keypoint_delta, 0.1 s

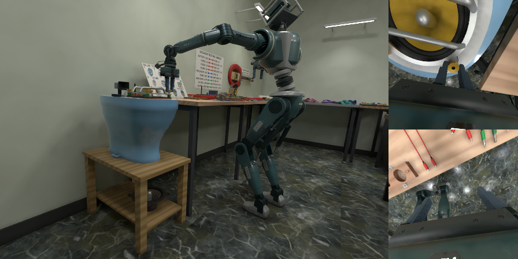R 577 -177 1859, 1 100 -1, 75 0 67, 110. L -142 -13 1142, 0 100 0, 61 0 80, 25. Base. Camera 846, 1 18 98, 100 -5 0

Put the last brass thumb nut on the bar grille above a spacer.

R500500500500500500500500500 L500503500491501488510500512 B500500500
